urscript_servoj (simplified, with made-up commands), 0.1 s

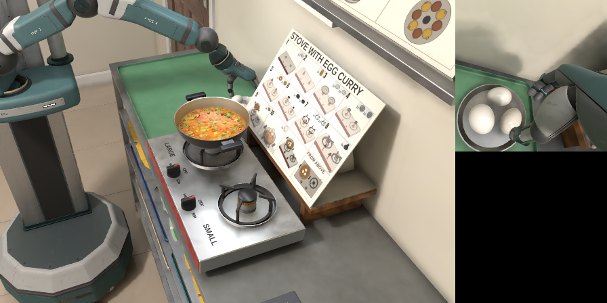R joints -69 54 63 26 11, 312 705 87, -10 6 -99, 50 87 0, 61, tips 15 9 124, 21 85 125, 4 84 125. Torso joints 611. Base. Camera 1474 161 887, -71 30 -63, 38 92 0
servoj([-1.1986, 0.9338, 1.0981, 0.4530, 0.1915])
rq_move(94)
set_thumb([0.015, 0.009, 0.124])
set_index([0.021, 0.085, 0.125])
set_middle([0.004, 0.084, 0.125])
set_torso([0.611])
set_base([0.000, 0.000, 0.0000])

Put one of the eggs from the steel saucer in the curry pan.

servoj([-1.1983, 0.9420, 1.1039, 0.4360, 0.1966])
rq_move(92)
set_thumb([0.015, 0.008, 0.124])
set_middle([0.004, 0.085, 0.125])
set_base([0.000, 0.000, 0.0002])
